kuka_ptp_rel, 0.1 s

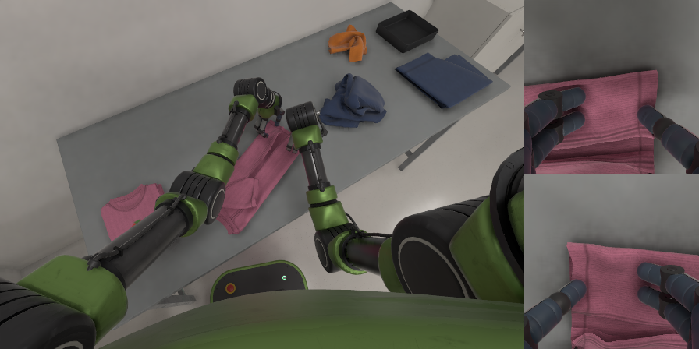R joints -4 7 105 -22 -76 -142, 564 -223 27, 5 5 -100, -83 56 -1, 44, tips 0 -31 145, 12 30 147, -12 30 147. L joints -29 39 56 24 -61 147, 641 -145 27, -5 -5 -100, 54 -84 2, 45, tips 0 32 145, 12 -31 147, -12 -31 147. Torso joints 587. Base. Camera 96 -12 772, 43 -8 -90, -18 -98 0

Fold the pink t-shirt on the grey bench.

R: PTP_REL {A1 0.00, A2 -0.03, A3 -0.14, A4 -0.02, A5 0.15, A6 0.07}
R: GRIP(44.1)
L: PTP_REL {A1 -0.11, A2 -0.11, A3 -0.15, A4 -0.01, A5 0.28, A6 0.00}
L: GRIP(45.0)
